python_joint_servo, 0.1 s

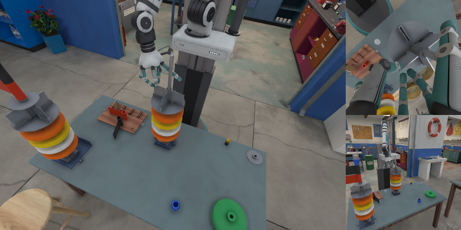R joints 20 15 130 25 39 -37, 447 -70 450, 6 26 -96, 100 -5 5, 17, tips 0 -16 146, 107 -35 135, 10 13 147, -10 13 147, -106 -34 135. Torso joints 842. Base. Camera 1007 197 913, -65 -19 -74, -37 93 8
arm.servo_j([0.350, 0.259, 2.268, 0.428, 0.688, -0.654])
arm.gripper.move(0.017)
arm.move_thumb(0.000, -0.016, 0.146)
arm.move_index(0.107, -0.035, 0.135)
arm.move_middle(0.010, 0.013, 0.147)
arm.move_ring(-0.010, 0.013, 0.147)
arm.move_little(-0.106, -0.034, 0.135)
torso.move(0.842)
base.move(0.000, 0.000, 0.000)

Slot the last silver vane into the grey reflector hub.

arm.servo_j([0.350, 0.232, 2.262, 0.412, 0.720, -0.632])
arm.gripper.move(0.018)
arm.move_thumb(0.000, -0.016, 0.147)
arm.move_index(0.112, -0.036, 0.130)
arm.move_little(-0.111, -0.036, 0.130)
